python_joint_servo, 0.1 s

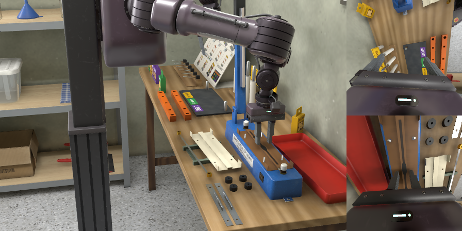R joints 79 35 -106 99 -69 -12 63, 432 -135 93, 0 0 -100, -100 0 0, 28. L joints 134 79 -132 126 -74 4 -150, 412 304 280, 19 -11 -98, -94 27 -22, 110. Torso joints 790. Base. Camera -105 -1372 726, 18 91 -38, 98 -20 -1
right.servo_j([1.387, 0.613, -1.848, 1.729, -1.209, -0.214, 1.100])
right.gripper.move(0.028)
left.servo_j([2.334, 1.372, -2.296, 2.207, -1.295, 0.062, -2.616])
left.gripper.move(0.110)
torso.move(0.790)
base.move(0.000, 0.000, 0.000)

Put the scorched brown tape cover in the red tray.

right.servo_j([1.370, 0.603, -1.870, 1.706, -1.176, -0.224, 1.085])
left.servo_j([2.335, 1.373, -2.295, 2.207, -1.296, 0.062, -2.616])
